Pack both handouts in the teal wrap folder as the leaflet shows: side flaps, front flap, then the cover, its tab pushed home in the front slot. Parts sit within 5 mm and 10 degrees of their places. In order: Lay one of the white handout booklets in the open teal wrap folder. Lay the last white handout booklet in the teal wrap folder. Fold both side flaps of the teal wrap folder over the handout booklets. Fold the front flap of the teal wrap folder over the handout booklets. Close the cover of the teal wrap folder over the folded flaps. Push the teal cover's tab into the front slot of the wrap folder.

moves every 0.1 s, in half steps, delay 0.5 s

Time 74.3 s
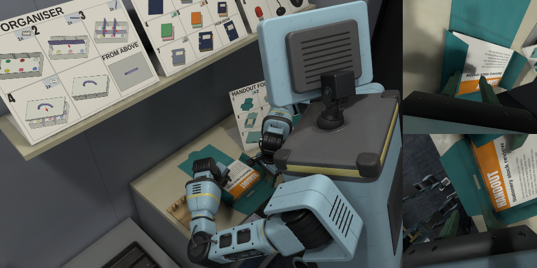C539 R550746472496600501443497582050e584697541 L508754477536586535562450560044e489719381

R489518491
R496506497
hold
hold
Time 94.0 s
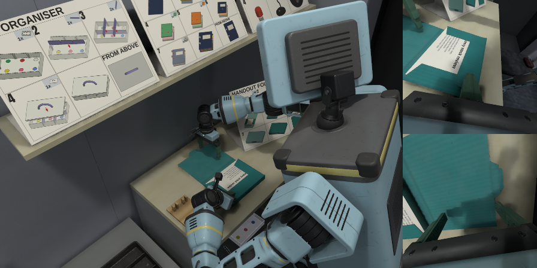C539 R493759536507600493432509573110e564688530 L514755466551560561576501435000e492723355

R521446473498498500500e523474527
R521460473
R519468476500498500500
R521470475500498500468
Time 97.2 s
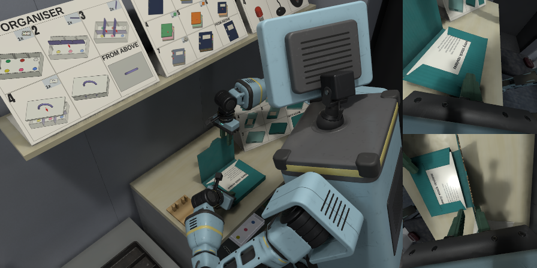C539 R512727516500600500432500573020e582675546 L514755466551560561576501435000e492723355

R500502500500500500497
hold
R500500500500500500497
hold
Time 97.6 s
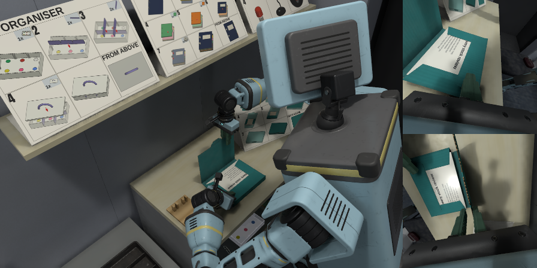C539 R512727516500600500432500573010e582675546 L514755466551560561576501435000e492723355

R498500502
hold
hold
R500498500
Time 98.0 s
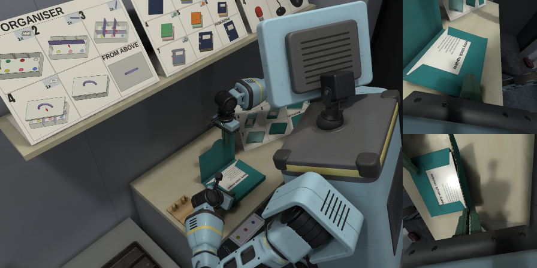C539 R512728516500600500432500573001e582675546 L514755466551560561576501435000e492723355

R502488498
R503478496
R511474489502500502500
R520476480507500505500
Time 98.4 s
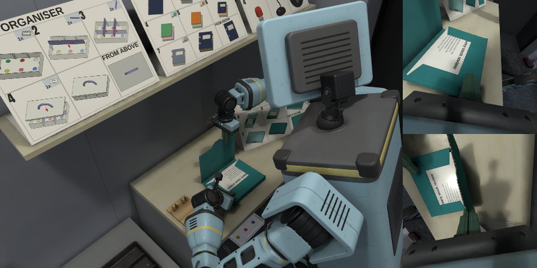C539 R512728516500600500432500574001e582675546 L514755466551560561576501435000e492723355

R528482468513498510500
R534490462516498516500
R534498464516498516500
R528502468514498514500e506496503
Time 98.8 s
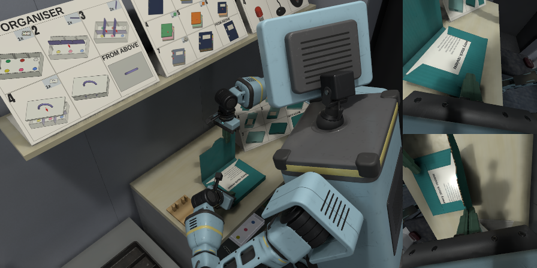C539 R512725515500600500432500574001e582674547 L514755466551560561576501435000e492723355

R523506471514498512500e500496500
R523506471514498512500
R521508473512498513500
R519510476512498513500
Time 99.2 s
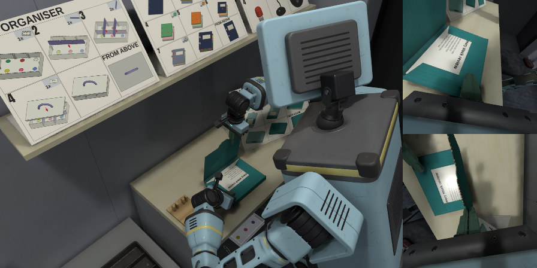C539 R519722509489599512433484573001e585673548 L514755466551560561576501435000e492723355

R517510476511496511500
R515510476511496511529
R519516476507498509500
R521520475505498507540
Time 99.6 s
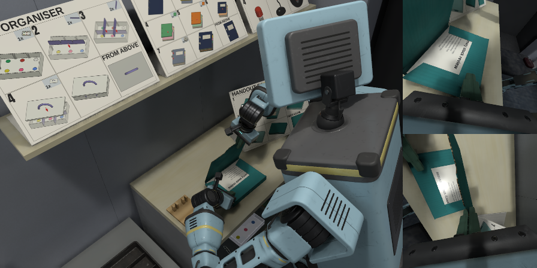C539 R524723503478594525437467570001e586672548 L514755466551560561576501435000e492722355

R525526475507498505536
R525528473507500505540e474508485
R523524473498500496533e483502490
R521518477486500486500e502504500
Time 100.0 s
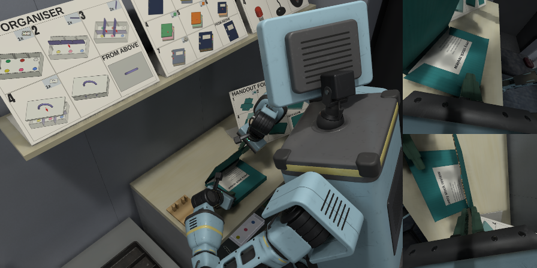C539 R527725499469589534440454565017e583674547 L514755466551560561576501435000e492723355

R521516477480500480500e511508505
R522518479480500480500e513510505
R518518482482500482500e513510505
R514516484482500484500e513508507
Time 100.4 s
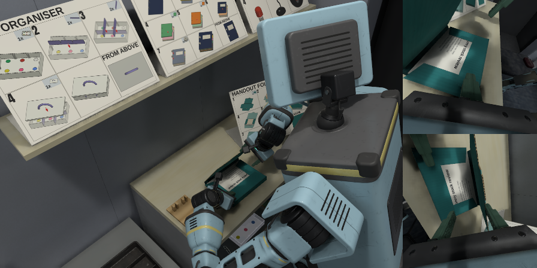C539 R533731493465586538442449563074e579678544 L514755466551560561576501435000e492723355

R512516486482500484500
R512516486482500482500
R511520489480500480500
R509526491475500479500
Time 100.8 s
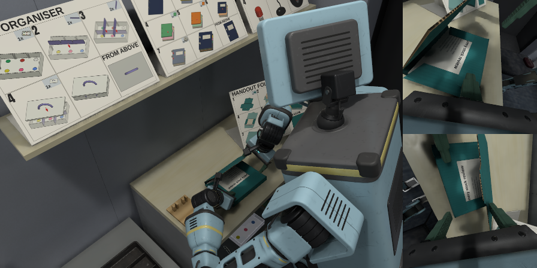C539 R538734488477594525436466569086e580679544 L514755466551560561576501435000e492722355

R503528496475500477500
R500524500480500480500
R498514500489500489500
hold
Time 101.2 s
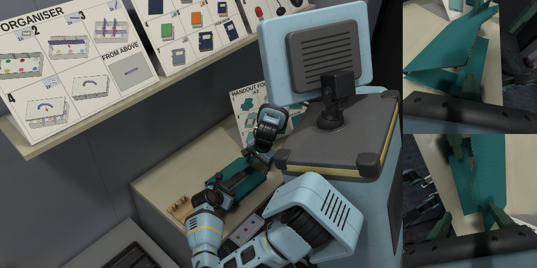C539 R540738484489599512433484573086e583681545 L514755466551560561576501435000e492723355

R500500500
hold
hold
hold
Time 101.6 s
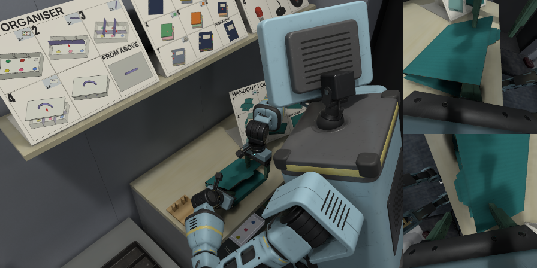C539 R541743484504600495432506573086e586685546 L514755466551560561576501435000e492723355

R500508500498500498500 L500504496
R500514500498500496500 L495498493
R500518500 L486494486
R500518500 L479494478
R498522502 L477498475
R497524504 L477500477
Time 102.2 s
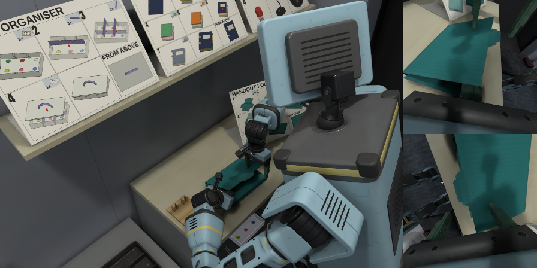C539 R541743483504600495432507573086e587685546 L514755465551560561576501435000e492723355

R500524502 L471500475
R502520498 L470498471
R502520498 L466490466
R502520498 L465484464
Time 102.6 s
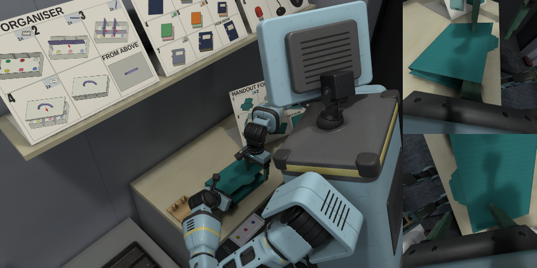C539 R541747484506600494432509573085e587687546 L511754462551561560576500435000e491721352

R502514498 L477488477
hold
hold
hold
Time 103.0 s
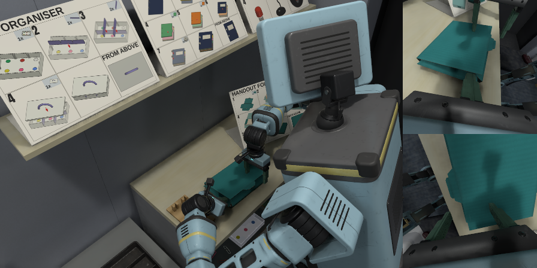C539 R541751484506600494432508573086e587689546 L505753456551561560576500435000e490719348

L491486525500504500500
L482470551500506500500
L477464561500506500500
L479468563498506500540
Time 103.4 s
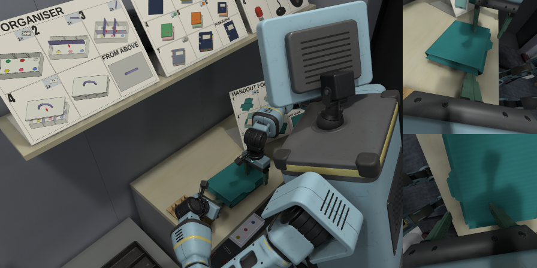C539 R541753484506600494432508573086e588691545 L501751452551561560576500435000e489716343

L493484575496506498540
L509502590491508495540
L516512597489508495539
L515514595491506495500
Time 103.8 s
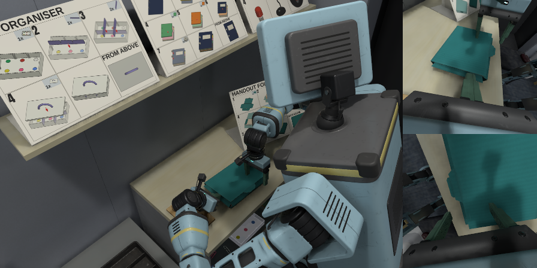C539 R541753484506600494432508573085e588691545 L498747459553561559574500433000e487716350

L516514597491506495500e512478617
L517514591490506497500
L522514568494504499500
L529522541
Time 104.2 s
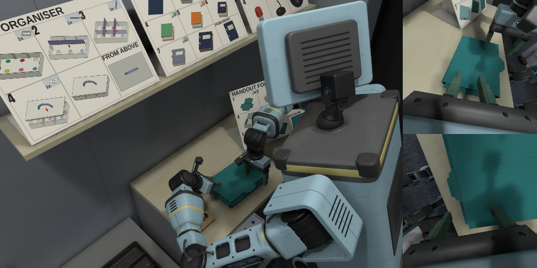C539 R541753484506600494432508573086e588691545 L498744477558562553570495429042e485716370

L530524529
L529524527
L520524514
L512524499
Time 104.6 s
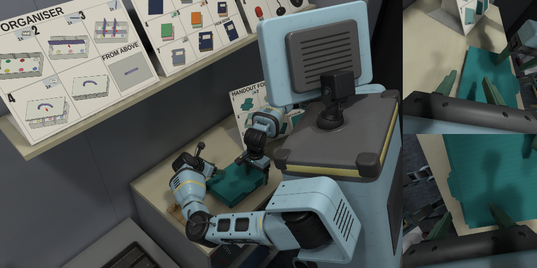C539 R541753484506600494432508573085e588691545 L502747497563564545566488426059e488711395

L510514487
L514504484
hold
L503504496
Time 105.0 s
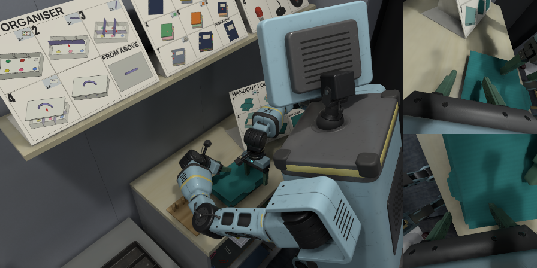C539 R541753484506600494432508573086e588691545 L509752503563564545566487426059e493712403

hold
hold
hold
R496502498509502509500
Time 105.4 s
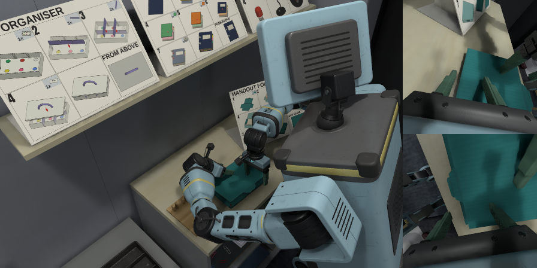C539 R541753484506600494432508573086e588691545 L511754501563563545566488426059e494715401

R494504499518504516500
R492502499520504520500
R492502499522504519495e478500488 L500506498
R496504497523502521500e474502487
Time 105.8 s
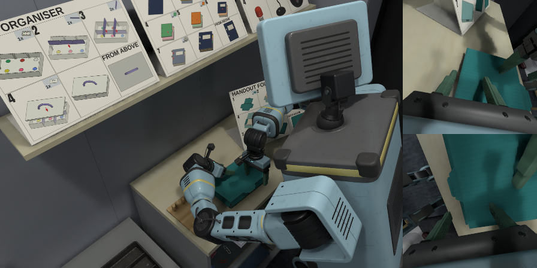C539 R541753484506600494432509573086e588691545 L511754500563563545566487426059e494715400

R498506496523500521495 L502506498
R500506498525500521500
R498504498522500519495 L502504498
R496504500514500512500
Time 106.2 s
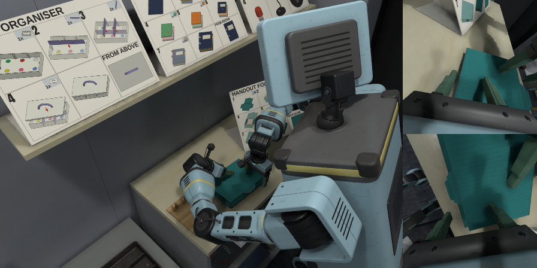C539 R540754483494600507434491575084e586691544 L511754500563563545566487426060e494715400

R495502505 L502506498
R497500506 L500516498
R498500502 L500524498
R502498496 L500522496
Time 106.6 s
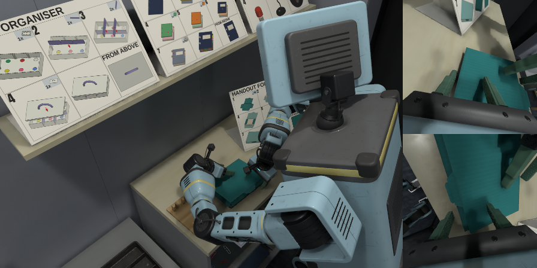C539 R540755483479595525438468571071e580693541 L512754500563563545566487426060e494716400

R505496491 L500522496
hold
R500498498
hold
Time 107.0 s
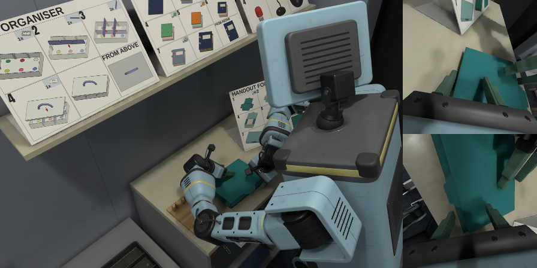C539 R539755484475593528439462570070e579694539 L512755500563563546566487426060e494716400

hold
hold
hold
hold
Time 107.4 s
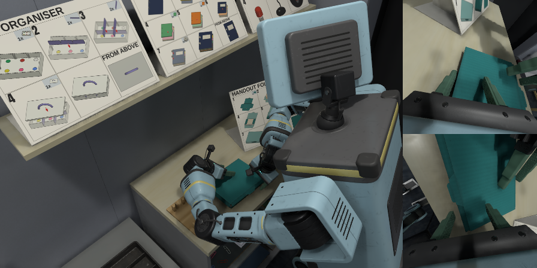C539 R540755482476593528439463570070e578694539 L512755500564562546566487426060e494716400

R498498502
hold
hold
hold
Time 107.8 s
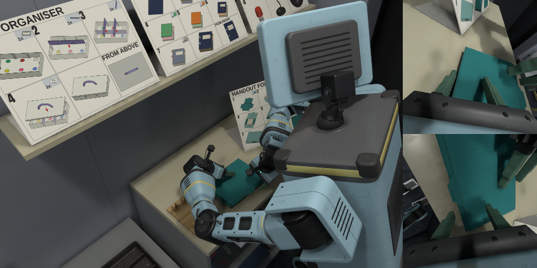C539 R539755482476593528439463570070e578695539 L512755500564562545566486426060e494716400

hold
R492492499
R485482494
R474486485
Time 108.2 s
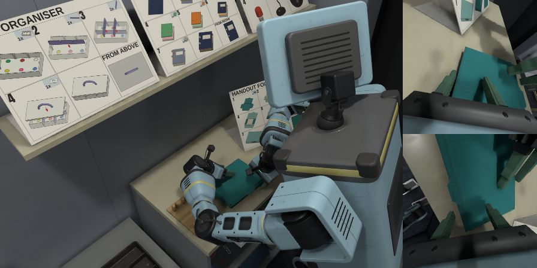C539 R539754482476593528439463570070e578694539 L512755500564562545566486426060e494716400

R467496478
R463500474
R465500474
R478504485
